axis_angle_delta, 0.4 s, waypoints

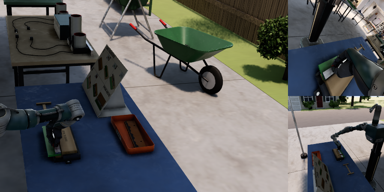R 443 -261 60, 1 -1 -100, -56 83 -1, 3, tips 16 39 123, 21 54 125, 4 59 125, -13 54 122, -27 54 109. Base. Camera 266 -1697 999, 34 84 -43, 94 -33 8

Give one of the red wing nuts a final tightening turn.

position: -0.2 0.3 0.0; rotation: 0.01 0.01 -1.00 18.5; gripper: 0.0; thumb: 0.1 2.3 -1.1; index: -0.1 -1.3 -0.6; middle: 0.0 -0.7 -0.3; ring: 0.0 -0.4 -0.2; little: 0.0 0.0 0.0
base: 0.0 0.0 0.0
